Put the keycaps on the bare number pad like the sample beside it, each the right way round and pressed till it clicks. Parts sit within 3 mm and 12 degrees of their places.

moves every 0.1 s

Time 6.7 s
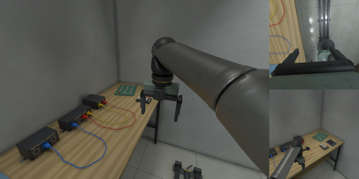C522 R524569346500600500593500463110e543533261 E522523

hold
E490510
E467534
E439562
E423579
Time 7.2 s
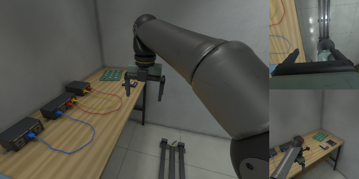C532 R504565349500600500598500478110e537529268 E513532

E427574
E451550
hold
hold
hold
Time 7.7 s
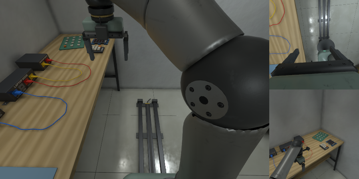C544 R478560348500600500600500500110e528525276 E500545

hold
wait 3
R500497500
R500492500e500492500
R500487500e500484500
R500482500e500480499
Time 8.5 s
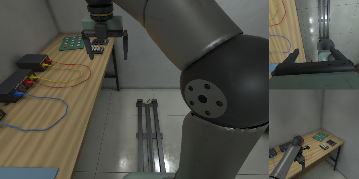C545 R478560348500600500600500500110e528525276 E500545

R500478500e500480500
R500475500e500480501
R500476500e499480501
R500478500e500480501
R500480500e500480500
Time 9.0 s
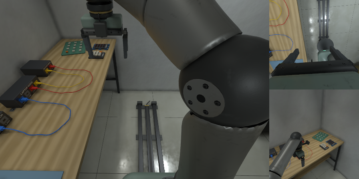C545 R478558348500600500600500500110e528525277 E500545

R500481500e500480500
R499481500e500480500
R500480500e500480500
R500481500e500480500
R500480500e500480500
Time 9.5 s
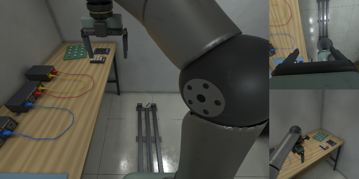C545 R478559348500600500600500500110e528525277 E500545

R500480500e500480500
R500480500e500480500
R500481500e500480500
R500480500e500480500
R500480500e500480500
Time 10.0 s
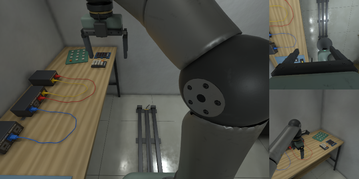C545 R478559348500600500600500500110e528525277 E500545

R500480500e500480500
R500481500e500480500
R500483500e500480499
R500488500e501480498
R500494500e501488499
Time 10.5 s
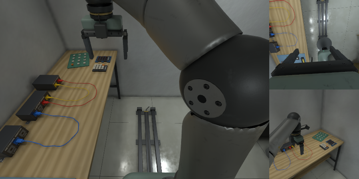C545 R478560348500600500600500500110e528525276 E500545

hold
hold
hold
R500499500
hold
B501500501
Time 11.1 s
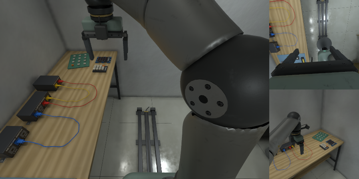C545 R478560348500600500600500500110e528525276 E500545

B504500502
B509500505
B514500508
B518500511
B523499513
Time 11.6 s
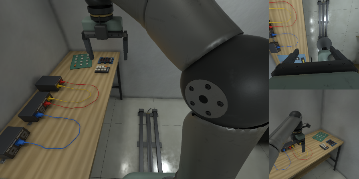C545 R478560348500600500600500500110e528525275 E500545

B527499516
B532499518
B536498520
B540497523
B544496525
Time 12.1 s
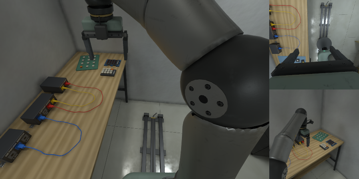C545 R478560348500600500600500500110e528525274 E500545

B547495527
B551494529
B555492531
B558490532
B560488533
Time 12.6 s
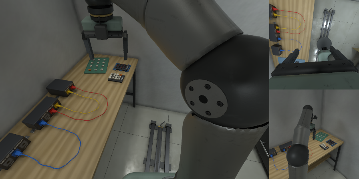C545 R478560348500600500600500500110e527525273 E500545

B563486535
B565484537
B566481537
B567479538
B568477538
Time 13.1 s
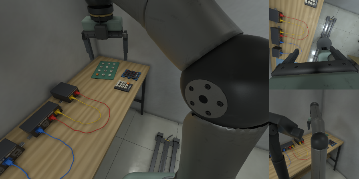C545 R478560348500600500600500500110e527525273 E500545

B568474539
B567472539
B566471539
B565469539
B564466538
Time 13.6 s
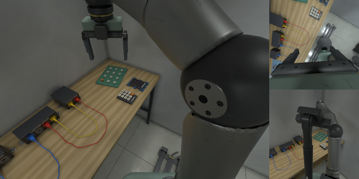C545 R478560348500600500600500500110e526525273 E500545

B562465538
B559465537
B556464536
B553463535
B550463534
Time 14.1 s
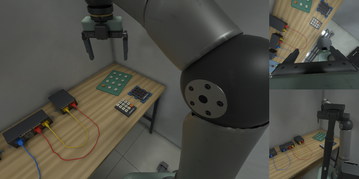C545 R478560348500600500600500500110e526525274 E500545

B547465532
B543465531
B539466529
B536468527
B532470525
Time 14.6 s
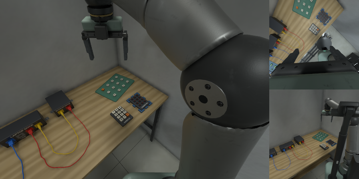C545 R478561348500600500600500500110e527525275 E500545

B529472523
B526474520
B522477518
B513485516
B504495514
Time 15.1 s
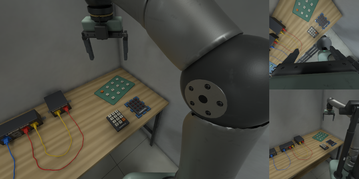C545 R478560348500600500600500500110e527525276 E500545

B500501511
B499502508
B499500505
hold
hold
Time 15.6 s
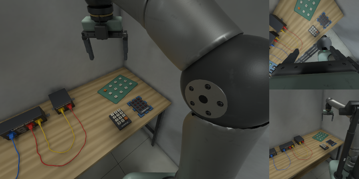C545 R478560348500600500600500500110e528525276 E500545

hold
hold
R498507505500501500460
R496515511500503500460
R493526518500504500460
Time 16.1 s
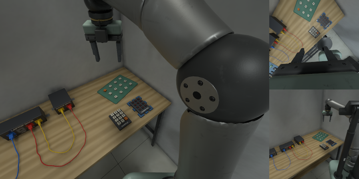C545 R477565352500600500600500497059e527525278 E500545

R491535523500505500467
R490541527500506500500
R490543529500507500500
R490543529500507500500
R489544529501507500500
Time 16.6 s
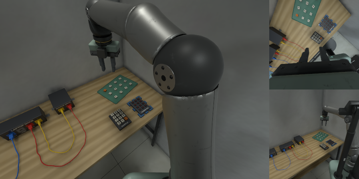C545 R471588367500600499599500485037e521530290 E500545

R489543528501507500500
R489543528500508500500
R489544529500508501500
R490544528501507501500
R490543528501507500500
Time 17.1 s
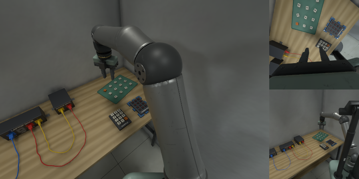C545 R465613383500600500596500471037e514540305 E500545

R489544528500507500500
R489544527500507500500
R490544526501507500500
R491545526501507500500
R491545527501508500500
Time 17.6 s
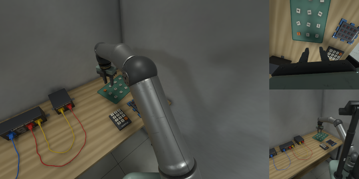C545 R459638397501600500591499457037e505556321 E500545

R491545526501508501500
R491545523500507501500
R494541518500506500500
R495535512501504500500
R497523506501502500500
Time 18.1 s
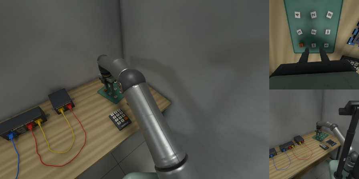C545 R456660407500600500585500448037e499575331 E500545

R499513502
R500507500
R500504500
R500502500
hold
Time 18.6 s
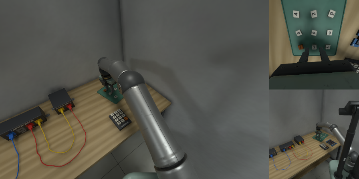C545 R455663408500600500585500448037e498577332 E500545

hold
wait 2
R500508499
R500516498500501500500
R499516499
R499511500
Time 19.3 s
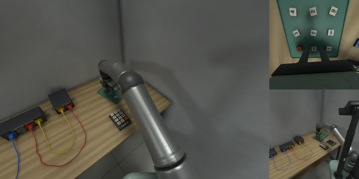C545 R455668407500600500585500447037e497579333 E500545

R500506500
hold
hold
R500500500500500500463
hold
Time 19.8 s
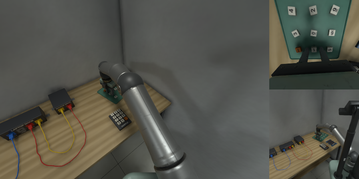C545 R455669407500600500585500447022e497579333 E500545

hold
hold
R500499500
R503493499
R507486496500498500500
R517482488500491500500
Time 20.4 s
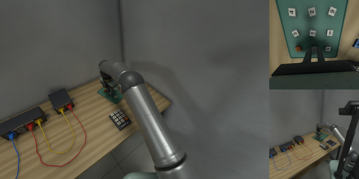C545 R457666406500600500585500448018e498576332 E500545

R528481482500482500500
R536483477499475500500
R539488474499471500500
R540492473500470500500
R540494474500470500500
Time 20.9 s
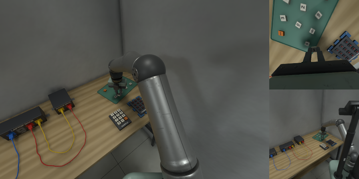C545 R476658394500600501600500492018e513555324 E500545

R541496474499470499500
R541498474499469499500
R541499474500469500500
R540501474500471500500
R534503477499475500500
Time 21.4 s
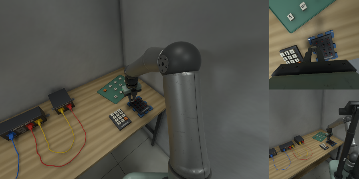C545 R499658379500600501588500548018e530543315 E500545

R526505483499480499500
R515508491500489499500
R505509497500497500500
R500508500
R500505500
